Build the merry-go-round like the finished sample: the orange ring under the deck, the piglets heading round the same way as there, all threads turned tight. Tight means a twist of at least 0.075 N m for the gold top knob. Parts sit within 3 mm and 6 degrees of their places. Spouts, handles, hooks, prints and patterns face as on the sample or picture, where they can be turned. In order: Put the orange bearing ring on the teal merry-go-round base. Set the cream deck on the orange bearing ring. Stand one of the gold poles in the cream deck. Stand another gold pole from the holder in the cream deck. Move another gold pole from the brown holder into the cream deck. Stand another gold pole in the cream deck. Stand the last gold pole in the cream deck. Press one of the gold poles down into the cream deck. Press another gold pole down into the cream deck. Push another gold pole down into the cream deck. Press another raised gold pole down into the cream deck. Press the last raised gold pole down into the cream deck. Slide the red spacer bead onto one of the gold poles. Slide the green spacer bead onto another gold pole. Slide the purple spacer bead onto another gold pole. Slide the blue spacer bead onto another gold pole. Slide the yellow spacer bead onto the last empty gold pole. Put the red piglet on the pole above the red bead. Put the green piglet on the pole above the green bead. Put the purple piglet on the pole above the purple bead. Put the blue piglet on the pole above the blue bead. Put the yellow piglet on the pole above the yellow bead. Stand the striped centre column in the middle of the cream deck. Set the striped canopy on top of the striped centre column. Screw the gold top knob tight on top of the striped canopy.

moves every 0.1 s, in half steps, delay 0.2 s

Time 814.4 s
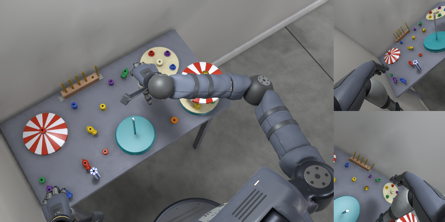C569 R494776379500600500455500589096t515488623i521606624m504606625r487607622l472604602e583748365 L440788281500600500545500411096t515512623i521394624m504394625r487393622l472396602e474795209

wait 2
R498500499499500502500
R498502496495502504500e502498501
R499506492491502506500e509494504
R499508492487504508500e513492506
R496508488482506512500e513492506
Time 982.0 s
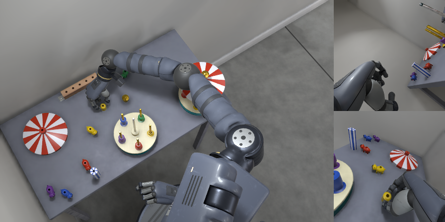C569 R452845388516595474416500446008t515529624i515560626m506544568r490540560l479539554e532777389 L495819296421560485562575476025t516481607i517425607m506457574r490460566l479461559e526827221

R514438500500510500500m500500497r500501498l500501498
R532432500500520500500e571456545
R550432501500524500500
R565436502498524499500m500501498r499501499l500501499
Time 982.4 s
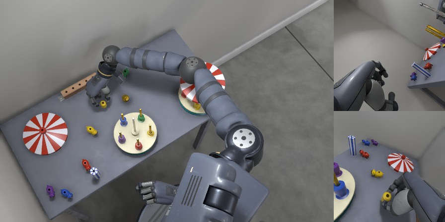C569 R454835388515595473413500451008t515529624i515560626m506544565r490541557l478541552e537773393 L494819296421560485562575476025t516481607i517425607m506457574r490460566l479461559e526827221

R570440501498524499500
R573440497500526500500
R577436491500528500500
R584434481498530499500
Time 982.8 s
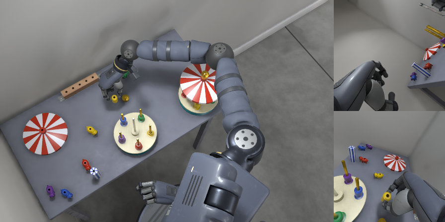C569 R467821388510595471405500468009t515529624i515560626m506545563r490542556l478542551e559763402 L495819296421560485562575476025t516481607i517425607m506457574r490460566l479461559e526827221

R583438465498530499500e607456494
R576444448498530499500
R567450432498532499500
R561460420498532499500
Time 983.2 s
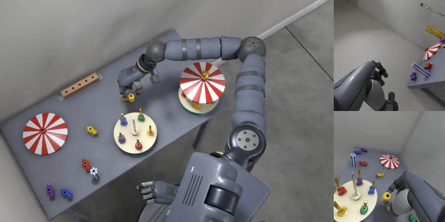C569 R485807383503595470400500490009t515529624i515560626m506545562r490542556l478542551e583754402 L495819296421560485562575476025t516481607i517425607m506457574r490460566l479461559e526826221

R553472415498530499500
R545486419498528499500
R534506438498524499500
R522524459498520499500
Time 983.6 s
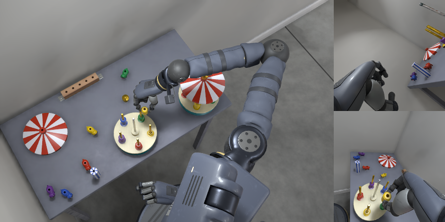C569 R497800366496595470401500514009t515529624i515560626m506545562r490542556l478542551e600750398 L495819296421560485562575476025t516481607i517425607m506457574r490460566l479461559e526826221

R509530480498512499500
R502524494498506499500
R498514499
hold
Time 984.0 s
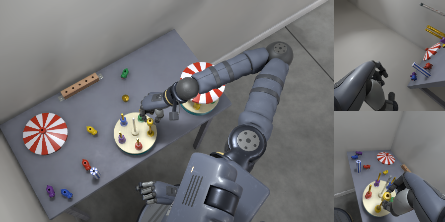C569 R501804359492595470403500526009t515529624i515560626m506545562r490542556l478542551e603751397 L495819296421560485562575476025t516481607i517425607m506457574r490460566l479461559e526826221

hold
hold
R500506500
R502512501499500502500
R502514501
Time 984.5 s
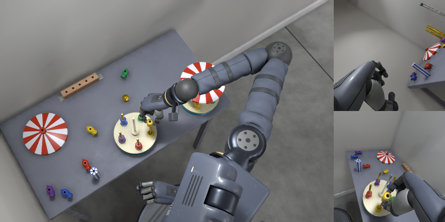C569 R501806359493595470404501526009t515529624i515560626m506545562r490542556l478542551e603752397 L495819296421560485562575476025t516481607i517425607m506457574r490460566l479461559e526826221

R500512500
R500510500
R500510500
hold
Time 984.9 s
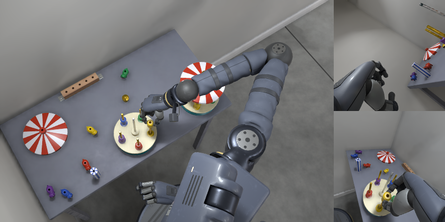C569 R501808359492595469404500526009t515529624i515560626m506545562r490542556l478542551e603752397 L495819296421560485562575476025t516481607i517425607m506457574r490460566l479461559e526826221

hold
hold
R500516500
R500534500
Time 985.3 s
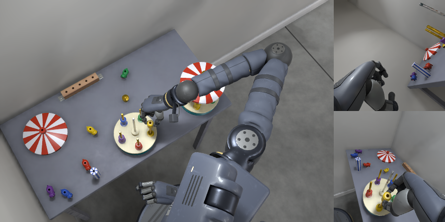C569 R501809359492595469404500526009t515529624i515560626m506545562r490542556l478542551e603753397 L495819296421560485562575476025t516481607i517425607m506457574r490460566l479461559e526826221

R500550500
R501558498
R503562500e485512504
R502562501e482512505
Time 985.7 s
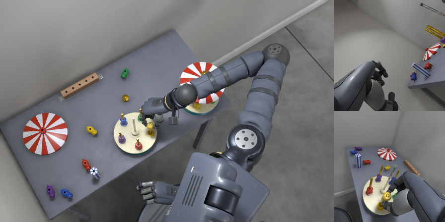C569 R501818359492595469403500526009t515529624i515560626m506545562r490542556l478542551e602755397 L495819296421560485562575476025t516481607i517425607m506457574r490460566l479461559e526826221

R500548500e486516502
R501534498t502511497i502490497
R500516500t501504499i501497499
Rt500499500i500501500
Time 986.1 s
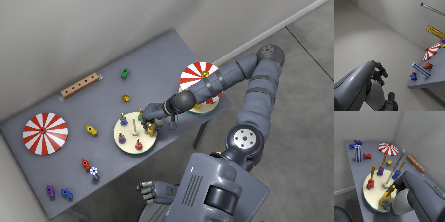C569 R501829359492595469404501526009t515529624i515561626m506545562r490542556l478542551e599758398 L495819296421560485562575476025t516481607i517425607m506457574r490460566l479461559e526827221

Rt499498500i499502500
Rt500497500i499503500
Rt500496500i499504500
Rt500493500i500509500m500499505r500500503l501498504
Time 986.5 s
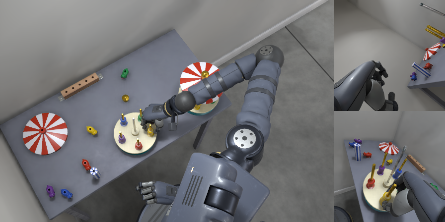C569 R501831359492595469404500526011t515527624i516562626m506545562r490542556l478542551e599759398 L495819296421560485562575476025t516481607i517425607m506457574r490460566l479461559e526827221

Rt500496500m500499504r500499504l500499503
Rt500498500m500499508r500498507l501498506
Ri500501499m500500506r500500504
Rm500500506r500500504l500500503
